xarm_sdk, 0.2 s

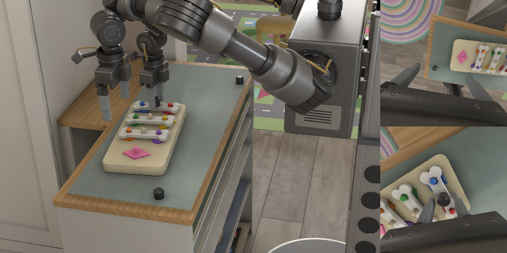R 573 -37 75, 0 0 -100, -16 -99 0, 42. L 541 330 259, 0 0 -100, 0 -100 0, 110. Base. Camera -75 1633 1024, 26 -82 -51, -96 -29 -4
right.set_servo_cartesian([573.3, -36.6, 75.5, -179.8, -0.1, -9.1])
right.set_gripper_position(325)
left.set_servo_cartesian([540.9, 330.2, 259.2, 180.0, 0.0, 0.0])
left.set_gripper_position(850)
base.move(0.0, 0.0, 0.0)

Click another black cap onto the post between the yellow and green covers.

right.set_servo_cartesian([573.1, -36.6, 75.3, -179.9, 0.0, -9.1])
